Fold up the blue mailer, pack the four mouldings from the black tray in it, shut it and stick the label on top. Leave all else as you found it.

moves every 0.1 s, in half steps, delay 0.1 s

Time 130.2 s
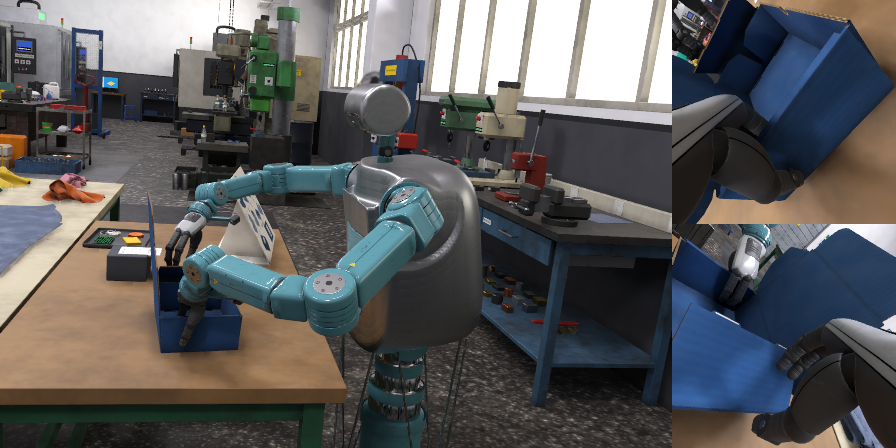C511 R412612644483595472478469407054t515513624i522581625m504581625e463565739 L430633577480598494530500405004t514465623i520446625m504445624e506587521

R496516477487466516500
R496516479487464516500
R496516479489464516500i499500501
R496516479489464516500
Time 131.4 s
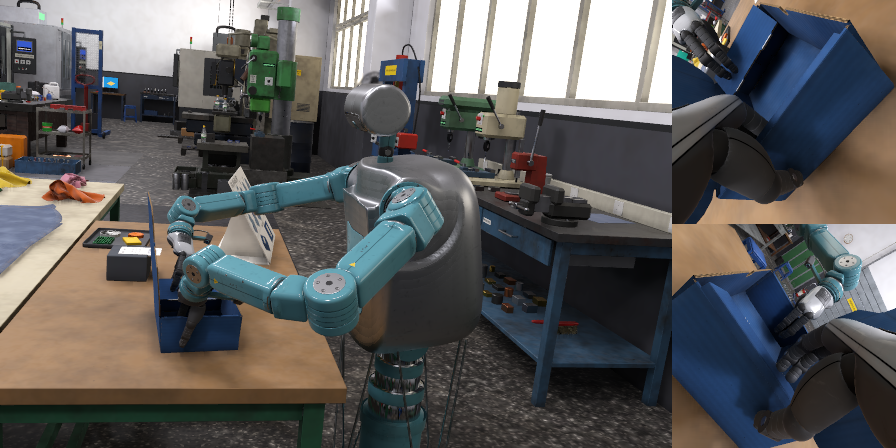C511 R412624632484593468538475411046t516517624i521579625m504577625e457578720 L430633577480598494530500405004t514465624i520446625m504445624e506587521

R494538499528508503500t500504500i500496500m500499500
R494538499526506503500t500504500
R494534501522506504500t500505500i499494500m500499500
R495522503514504503500t500505500i500495500m500497500
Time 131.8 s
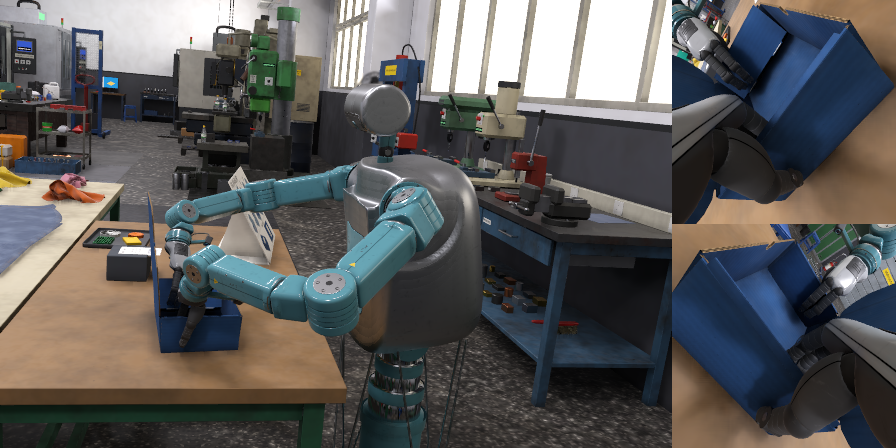C511 R411631633482598487533494406040t516521624i521577625m504575625e454575715 L430633577480598494530500405004t514465624i520446625m504445624e506587521

R497508508t500504499i500495499
R497502508502500500500t500504499i500495499m500496499
R497500508502500500500e497490504
R496500509
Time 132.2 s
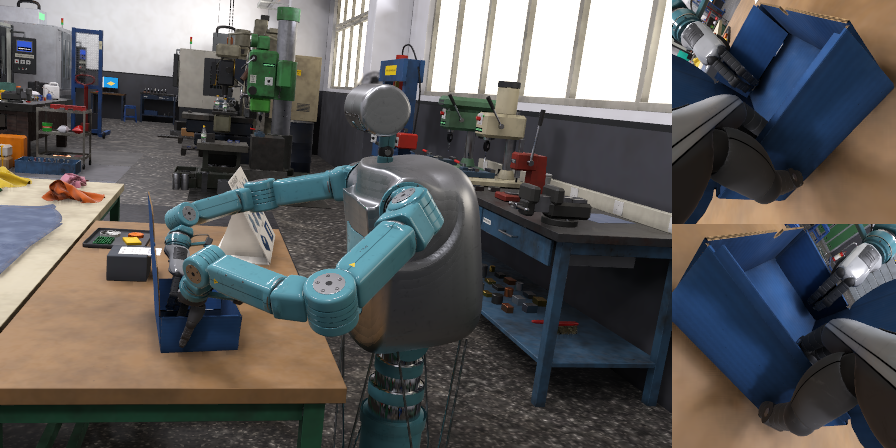C511 R411633634481598492532498405032t516526623i521574625m504573625e454575713 L430633577480598494530501405004t514465623i520446625m504445624e506587521

R494498509m500497500
R496498509502500500500
R496498511t500501500i500495500
R496498509t500502500m500496499
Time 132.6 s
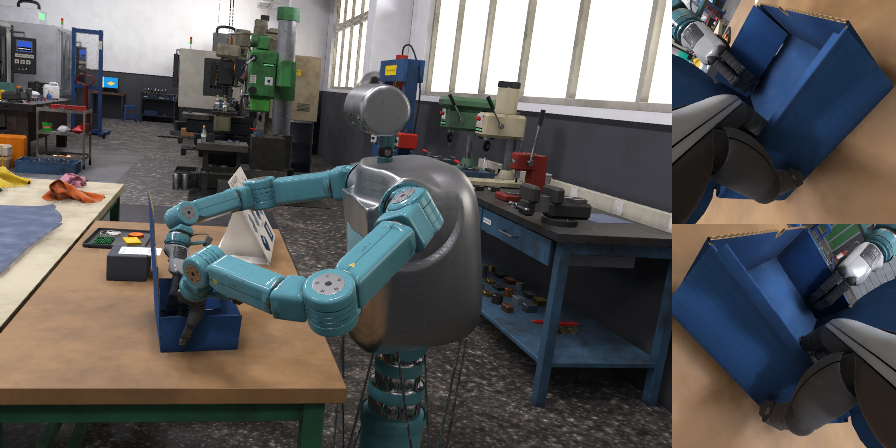C511 R410633635481598493532499405032t516527623i521574625m504573626e453573714 L430633578480598494530501405004t514464623i520446625m504445625e506587521

Rt500503499i500493499
R497496506t500504500i500492499m500495499
Rt500505499i499490498m500493498
Rt500505499
